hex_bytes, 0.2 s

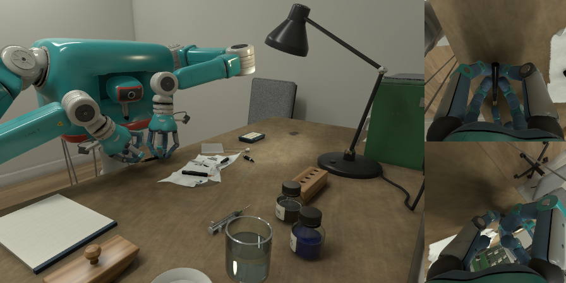R -218 281 717, 38 78 50, 47 -63 62, 7, tips 0 0 124, 19 0 91, 0 20 91, -19 0 91. L -154 293 777, -6 99 -11, 100 6 -3, 15, tips 0 14 122, 14 0 122, 0 -14 122, -14 0 122. Camera 315, 0 31 95, 100 1 0

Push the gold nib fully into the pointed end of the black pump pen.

7F88037F9800800800F1C80080A7F3800800800800800800800800800800800800800800800FFF8008008007F48007F9800800800800800800
